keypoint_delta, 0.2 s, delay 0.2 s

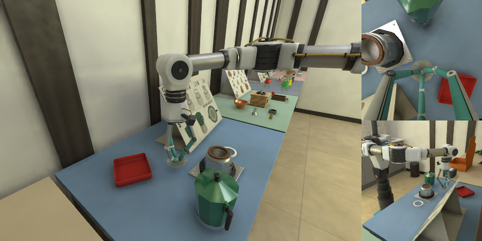R -11 348 461, 1 100 0, -100 1 -2, 7, tips 0 -9 199, 10 5 199, -8 5 199. Camera 419, 0 41 91, 100 0 0

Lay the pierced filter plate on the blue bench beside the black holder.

R490552500489501501503501501t500509497i488493495m512493495
